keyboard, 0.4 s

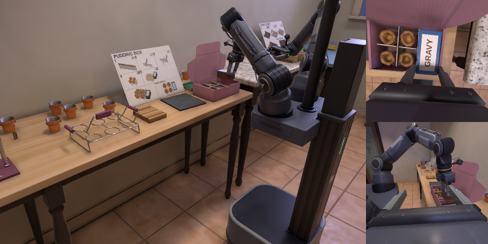R 521 351 1671, -83 7 -55, -56 -11 82, 110. L 309 455 1666, -15 98 16, 71 -1 71, 57. Base. Camera 598, 1 44 90, 100 -3 0

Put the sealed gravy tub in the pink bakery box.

L> a5 f36 w6 k4 l3 x6
